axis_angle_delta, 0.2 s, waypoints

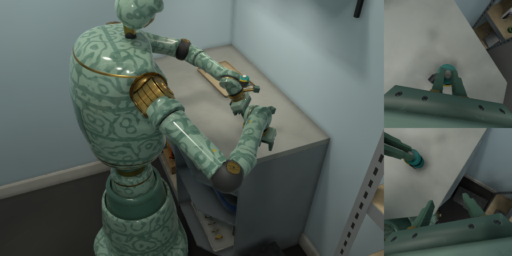R 460 -258 879, 31 27 -91, 66 -75 0, 69. L 524 -74 841, 33 -34 -88, -72 -70 0, 17. Base. Camera -156 -1113 1790, 29 73 -63, 92 -39 -2

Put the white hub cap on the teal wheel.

right position: 0.1 0.0 0.0
left position: 0.0 0.0 -0.1; rotation: 0.40 0.92 -0.01 0.5; gripper: 3.4
base: 0.0 0.0 0.0
